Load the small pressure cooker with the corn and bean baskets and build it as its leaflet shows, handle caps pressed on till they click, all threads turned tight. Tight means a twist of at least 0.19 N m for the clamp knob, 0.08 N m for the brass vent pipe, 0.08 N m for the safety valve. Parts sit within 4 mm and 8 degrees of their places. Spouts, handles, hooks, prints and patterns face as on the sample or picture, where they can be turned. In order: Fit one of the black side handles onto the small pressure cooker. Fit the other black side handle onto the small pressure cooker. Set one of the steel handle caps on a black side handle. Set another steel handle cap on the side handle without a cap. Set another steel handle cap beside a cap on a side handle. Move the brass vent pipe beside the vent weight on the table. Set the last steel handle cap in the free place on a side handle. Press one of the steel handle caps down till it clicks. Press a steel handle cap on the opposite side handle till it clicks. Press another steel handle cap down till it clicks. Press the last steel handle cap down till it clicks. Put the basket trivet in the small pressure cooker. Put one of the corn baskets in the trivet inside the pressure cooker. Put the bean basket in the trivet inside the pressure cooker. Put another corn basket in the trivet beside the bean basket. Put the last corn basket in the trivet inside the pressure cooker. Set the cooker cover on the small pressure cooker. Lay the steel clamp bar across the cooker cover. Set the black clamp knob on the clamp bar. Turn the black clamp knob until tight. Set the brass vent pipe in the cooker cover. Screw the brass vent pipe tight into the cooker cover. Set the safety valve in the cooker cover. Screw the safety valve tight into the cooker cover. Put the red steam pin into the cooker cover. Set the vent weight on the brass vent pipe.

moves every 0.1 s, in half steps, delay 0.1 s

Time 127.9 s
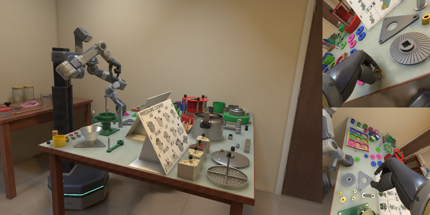C512 R415533664500600500578500562011t515528625i515565625m506543574r490540566l479539560e355522595 L419619708500600500405500530007t515470624i516440625m506456574r490460566l479460559e405563795

Lt502487496m500500497r500500497
Lm500500497r500500497l500500498
Lm500500497l500500498
Lm500500497r500500497l500500498
Rt500497500i500503500 L496492501m500500497r500500497l500499498
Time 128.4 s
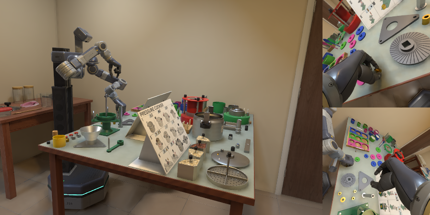C512 R415533664500600500578500562011t515528625i515565625m506543574r490540566l479539560e355522595 L419619708500600500405500530005t515468624i516441625m506456569r491460561l479460555e405563795

L496480501
L498464504m500500497r500499498l500499498
L500448508500502500500
R501502507500502500500 L498440521500506500500e508468523
R504510516500504500500 L496440540500506500500m500500497r499499499l500499498e502464545
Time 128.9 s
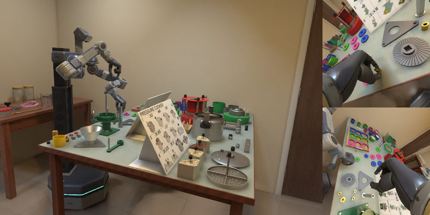C512 R416533664500600500579500562015t515526625i515568625m506543574r490540566l479539560e355522595 L419610709500600500405500531005t515468624i516441625m506456565r491460558l478459553e406561795

R511524531500508500500 L495436555499508501500e490464562
R519540549500512500500 L493430568500510500500e480460572
R525550561499516499500 L494426572500510500500m500499499r500499499e471458577
R530558569499520499500 L494424572500510500500e464456578
R531562573500522500500e579490527 L493424571500510500500e456456578
